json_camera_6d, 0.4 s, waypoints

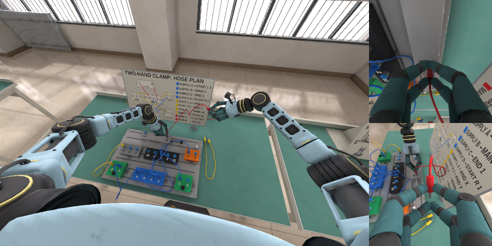R 147 -53 645, -75 15 64, 32 -76 56, 6, tips 18 -11 130, 19 11 130, -19 5 130, -19 -5 130. L -134 65 801, 36 61 71, 19 -79 58, 0, tips 18 4 132, 19 -8 133, -19 -9 133, -19 8 133. Base. Camera 766, 0 -59 -81
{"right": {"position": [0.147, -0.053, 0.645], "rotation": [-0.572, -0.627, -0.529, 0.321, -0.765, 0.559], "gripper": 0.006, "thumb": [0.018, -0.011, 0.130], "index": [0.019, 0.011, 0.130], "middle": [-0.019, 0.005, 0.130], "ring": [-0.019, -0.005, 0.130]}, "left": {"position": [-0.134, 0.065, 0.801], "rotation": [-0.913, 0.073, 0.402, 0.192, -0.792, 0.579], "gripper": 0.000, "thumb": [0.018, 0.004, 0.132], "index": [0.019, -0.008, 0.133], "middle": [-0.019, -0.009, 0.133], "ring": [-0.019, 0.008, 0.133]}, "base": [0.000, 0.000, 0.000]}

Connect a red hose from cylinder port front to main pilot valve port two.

{"right": {"position": [0.147, -0.053, 0.644], "rotation": [-0.572, -0.627, -0.530, 0.321, -0.765, 0.559], "gripper": 0.000, "thumb": [0.018, 0.005, 0.122], "index": [0.019, -0.016, 0.115], "middle": [-0.019, -0.020, 0.114], "ring": [-0.019, 0.019, 0.114]}, "left": {"position": [-0.134, 0.065, 0.801], "rotation": [-0.914, 0.070, 0.399, 0.192, -0.792, 0.579], "gripper": 0.013, "thumb": [0.018, 0.015, 0.131], "index": [0.019, -0.015, 0.131], "middle": [-0.019, -0.016, 0.130], "ring": [-0.019, 0.016, 0.131]}, "base": [0.000, 0.000, 0.000]}
